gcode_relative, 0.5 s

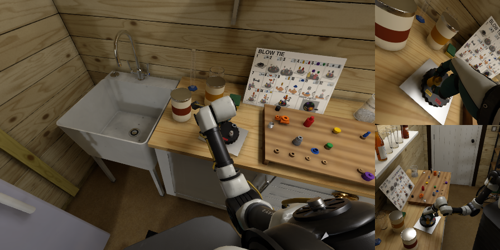R 486 -340 984, 0 0 -100, 78 -62 0, 22, tips 14 29 124, 24 67 125, 6 66 125, -10 40 64, -21 39 58. Base. Head -21 48. Camera 64 -33 1548, 62 -24 -75, -36 -93 0

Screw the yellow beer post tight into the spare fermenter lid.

G91 G1 X0.9 Y1.1 Z-0.7 A0.2 B-0.2 C-19.4 S5.2
M100 (thumb) 4.1 8.4 -3.8
M100 (index) 0.0 -3.0 -0.8
M100 (middle) -0.3 -5.9 -2.3
M100 (ring) 0.1 0.5 -5.7
M100 (little) 0.2 1.1 -2.8
